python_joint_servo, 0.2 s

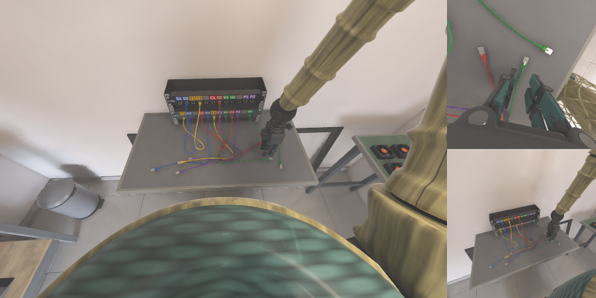R joints 143 11 5 132 -47 -16 131, 539 -225 87, 0 1 -100, -100 -3 0, 26. Torso joints 737. Base. Head -3 54. Camera 125 -3 676, 59 -3 -81, -5 -100 0
arm.servo_j([2.502, 0.197, 0.093, 2.311, -0.818, -0.281, 2.293])
arm.gripper.move(0.026)
torso.move(0.737)
base.move(0.000, 0.000, 0.000)
head.move(-0.048, 0.940)

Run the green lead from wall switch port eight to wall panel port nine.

arm.servo_j([2.450, 0.155, 0.073, 2.300, -0.818, -0.219, 2.312])
